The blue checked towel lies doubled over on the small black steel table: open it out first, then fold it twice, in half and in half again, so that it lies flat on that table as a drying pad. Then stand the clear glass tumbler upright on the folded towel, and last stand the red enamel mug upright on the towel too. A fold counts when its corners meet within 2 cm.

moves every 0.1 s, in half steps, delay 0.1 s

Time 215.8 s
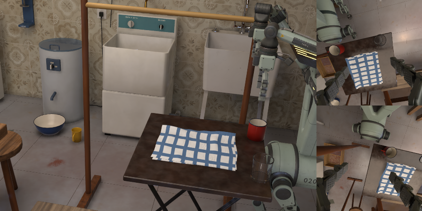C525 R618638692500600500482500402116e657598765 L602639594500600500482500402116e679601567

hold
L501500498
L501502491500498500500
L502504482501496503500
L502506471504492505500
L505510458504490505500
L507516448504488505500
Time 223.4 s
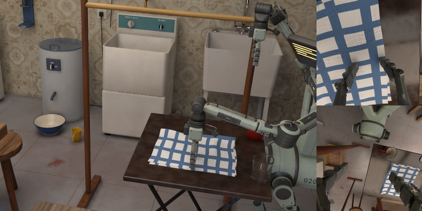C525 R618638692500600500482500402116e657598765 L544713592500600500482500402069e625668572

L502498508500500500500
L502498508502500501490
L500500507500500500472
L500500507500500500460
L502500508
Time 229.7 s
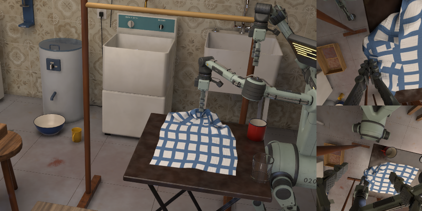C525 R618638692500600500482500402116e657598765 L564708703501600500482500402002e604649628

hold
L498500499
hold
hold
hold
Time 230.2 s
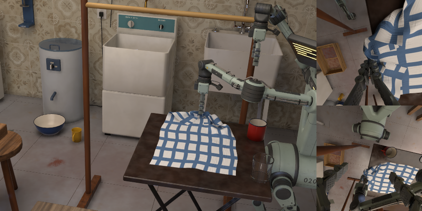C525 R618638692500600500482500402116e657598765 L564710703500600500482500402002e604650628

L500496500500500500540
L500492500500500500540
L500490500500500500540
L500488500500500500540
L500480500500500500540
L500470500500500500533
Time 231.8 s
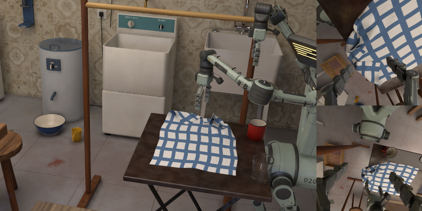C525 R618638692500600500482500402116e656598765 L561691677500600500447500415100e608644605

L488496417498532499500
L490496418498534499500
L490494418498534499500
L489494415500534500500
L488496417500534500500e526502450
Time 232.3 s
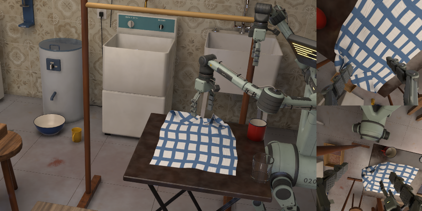C525 R618638692500600500482500402116e657598765 L557689653500600500422500437100e614646590

L490496418498532499500
L490494425498530499500
L490496433500528500500
L492498448500522500500
L495498466498514499500
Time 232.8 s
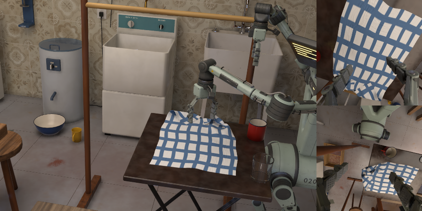C525 R618638692500600500482500402116e657598765 L555688633500600501408500462100e620647580

L498498485497506501500
hold
hold
hold
L499510494500508500500
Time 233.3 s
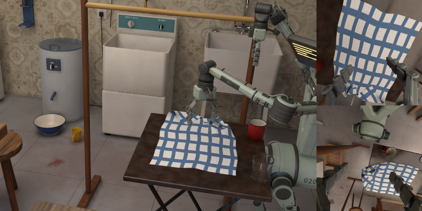C525 R618638692500600500482500402116e657598765 L554688630500600500406500466100e620647580

L496522488500518500500
L493534481500526500500
L492540479500530500500
L491542476500534500500e508512486
L493544474500536500500
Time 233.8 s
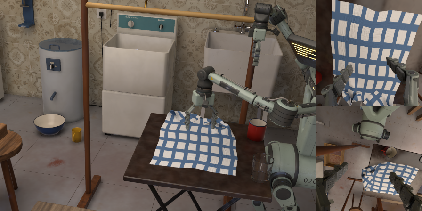C525 R618638692500600500482500402116e657598765 L553696625500600500401500487100e621651577

L493542474500534500500
L492544479500532500500
L494542482500524500500
L496542488500516500500
L497542493
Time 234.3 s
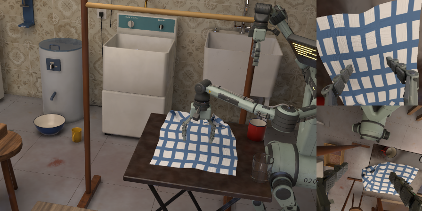C525 R618638692500600500482500402116e657598765 L551708619500600500401500516100e622656575

L499544497
L500536500
L500522500
L500510500
hold
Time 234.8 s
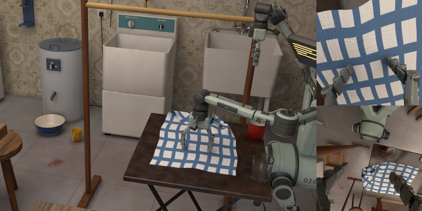C525 R618638692500600500482500402116e657598765 L550716619500600500402500517100e623659574

hold
L505508522e497498505
L509508546e488492516
L510508563
L512508568
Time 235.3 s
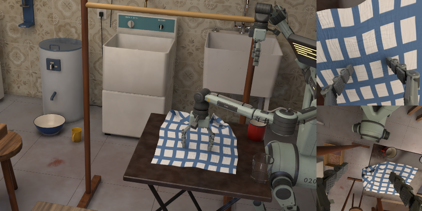C525 R618638692500600500482500402116e657598765 L552716625500600500401500517100e621657577

L514508572
L515508571
L512508560
L510508549
L506508528
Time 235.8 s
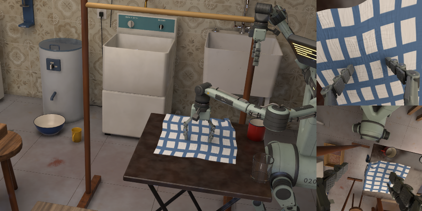C525 R618638692500600500482500402116e657598765 L555716642500600499401500517099e616658584

hold
hold
hold
hold
hold
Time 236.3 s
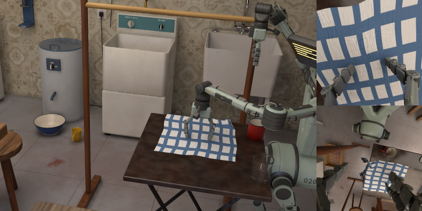C525 R618638692500600500482500402116e657598765 L555716645500600500402500517099e615658585

hold
hold
hold
hold
hold
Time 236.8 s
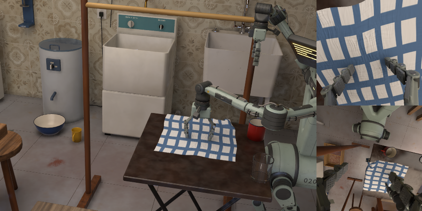C525 R618638692500600500482500402116e657598765 L555716645500600500402500517099e615658585

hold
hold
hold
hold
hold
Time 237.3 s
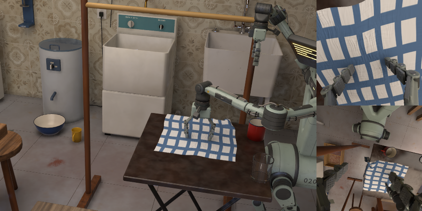C525 R618638692500600500482500402116e657598765 L555716645500600500402500517099e615658585

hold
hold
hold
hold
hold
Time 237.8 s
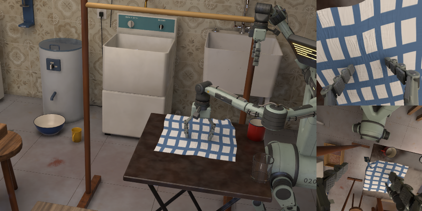C525 R618638692500600500482500402116e657598765 L555716645500600500402500517099e615658585

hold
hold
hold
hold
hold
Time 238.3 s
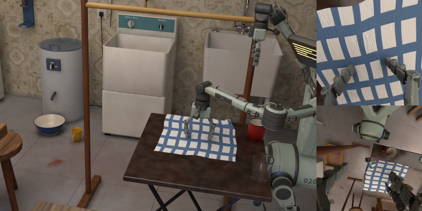C525 R618638692500600500482500402116e657598765 L555716645500600500402500517099e615658585

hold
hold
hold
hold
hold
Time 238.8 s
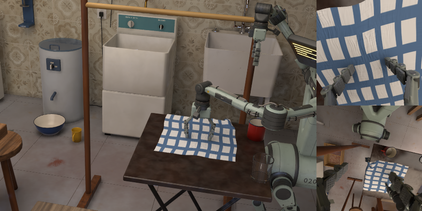C525 R618638692500600500482500402116e657598765 L555716645500600500402500517099e615658585

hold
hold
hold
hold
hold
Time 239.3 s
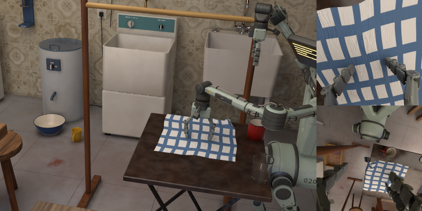C525 R618638692500600500482500402116e657598765 L555716645500600500402500517099e615658585

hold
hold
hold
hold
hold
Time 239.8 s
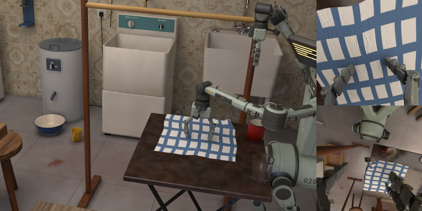C525 R618638692500600500482500402116e657598765 L555716645500600500402500517099e615658585

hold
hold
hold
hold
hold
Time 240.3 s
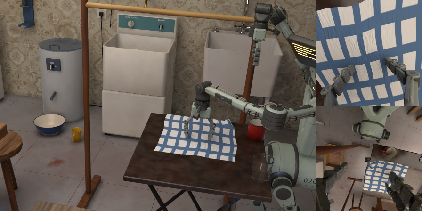C525 R618638692500600500482500402116e657598765 L555716645500600500402500517099e615658585

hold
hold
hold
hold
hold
L504508524
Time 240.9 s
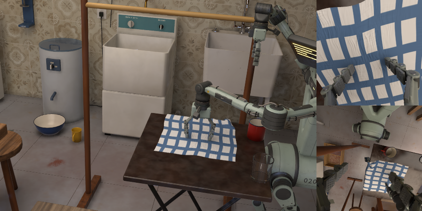C525 R618638692500600500482500402116e657598765 L555716645500600500402500517099e615658585

L508508547
L512508564e481498535
Re500498500 L513506567e481494538
L511506561e485494535
Re501506498 L510506549e488502528
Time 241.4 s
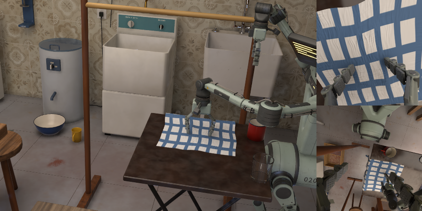C525 R618638692500600500482500402116e657599765 L557716658500600500402500517099e611657593

L505506526
L502506508
hold
hold
hold
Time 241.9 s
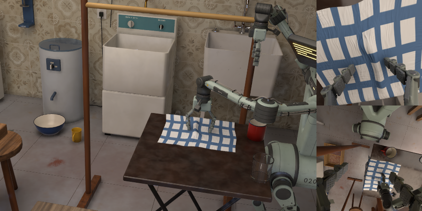C525 R618638692500600500482500402116e657598765 L558716663500600500402500517099e610657596

hold
hold
hold
hold
L497506482
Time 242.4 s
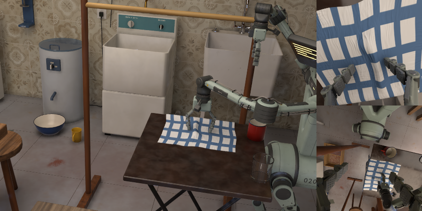C525 R618638692500600500482500402116e657598765 L558716663500600500402500517099e610657596

L493506458
L489506439500500500500
L485506429
L484506427
L484506424e519496465
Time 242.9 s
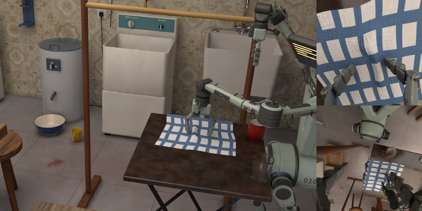C525 R618638692500600500482500402116e657598765 L556716650500600500402500518099e614658586

L485506425
L485506425
L485508425
L485508425
L485506425
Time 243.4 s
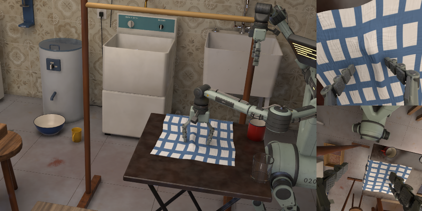C525 R618638692500600500482500402116e657598765 L552716631500600500402500518099e620658578

L485506425
L484506427
L484506427e512496484
L485506425
L485506425
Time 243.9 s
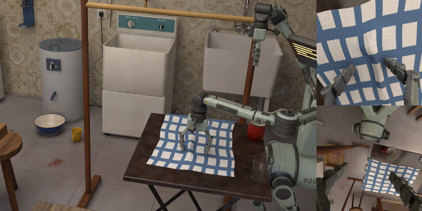C525 R618638692500600500482500402116e657598765 L547716611500600500402500518098e624658573

L485506425
L486506428
L486506428
L486506428
L488506440
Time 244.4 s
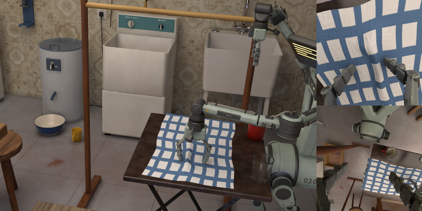C525 R618638692500600500482500402116e657598765 L543716592500600500402500518098e626659570

L491506457
L496506476e500494500
hold
hold
hold
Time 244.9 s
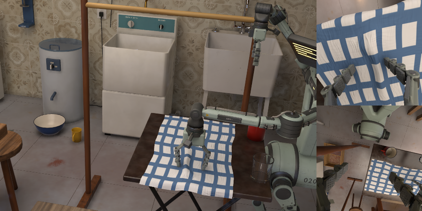C525 R618638692500600500482500402116e656598765 L542716585500600500402500518099e626658571

hold
hold
hold
hold
hold
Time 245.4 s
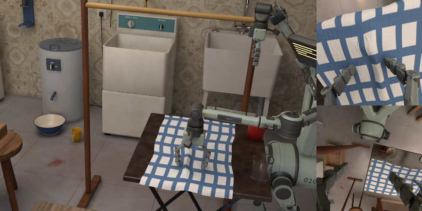C525 R618638692500600500482500402116e656598765 L542716585500600500402500518098e626658570

hold
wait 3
L500508493500500500506
L498508487500500500510
L498510485
L498510485
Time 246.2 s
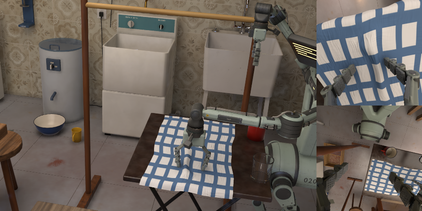C525 R618638692500600500482500402116e657598765 L542716583499600500402499518098e626658570

L498510487
L500502493
L499476497
L499452502500500500490
L497428517503498499460
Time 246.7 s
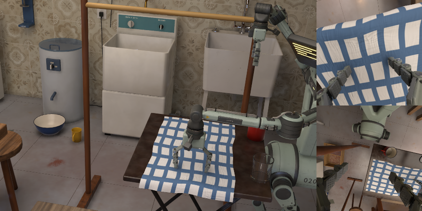C525 R618638692500600500482500402116e657598765 L541714581500600500402500518111e626657571

L495420535504494500460
L491436563511486502460
L487460589517480503460e487484518
L485472599518480504464
L484474601518480504500
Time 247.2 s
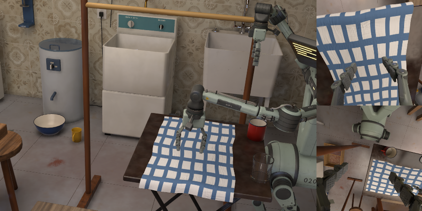C525 R618638692500600500482500402116e656598765 L539698597497599510400497506070e623652575

L484476601520478505500
L484476601521478504500
L484474601521480504500e485494521
L484474601518480504500e486492522
L485472599518480504500e486496522
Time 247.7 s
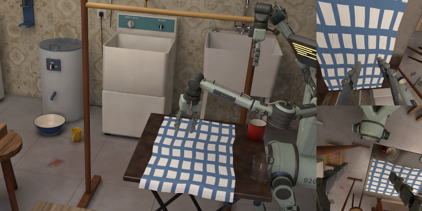C525 R618638692500600500482500402116e657598765 L535690625490596526401493485050e618651581

L485474599520480505500e488500519
L485474599520478505500e487498520
L485474599518478504500e487498525
L484474601520480505500e482498529
L484474601520480505500
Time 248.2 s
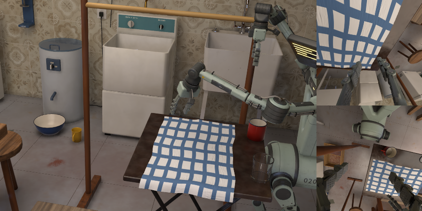C525 R618638692500600500482500402116e657598765 L531683653479589540407494464050e614650588

L485474599520480505500
L485474596518480504500
L486476590518480504500
L487480581516482505500e487494532
L491486560512488503500e492492524
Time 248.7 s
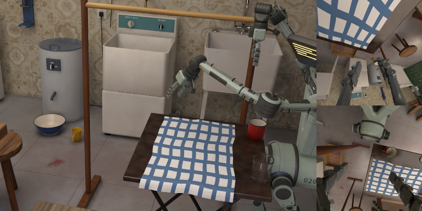C525 R618638692500600500482500402116e657598765 L527676680467580549416498446050e610650598

L493490538508492503500
L497494517
hold
L500500500502500501500
hold
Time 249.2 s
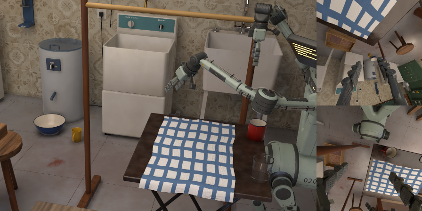C525 R618638692500600500482500402116e657598765 L525674687463577551419500441050e609649600

hold
hold
R498504496499498502500
R492512490500496504500e504496498
R486524482496490510500e509490494
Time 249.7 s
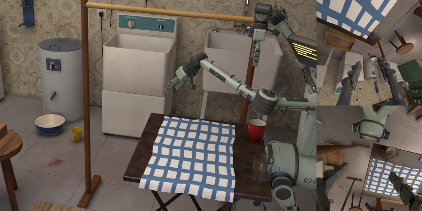C525 R617640691498600499484499401116e657598765 L525674687463577552419500441050e609649600

R479538473496484514500e514486492
R472548466496480518500e515484491
R466554464493474522500e521480489
R463560468493470526500e525478490
R463562472495466527500e525478490
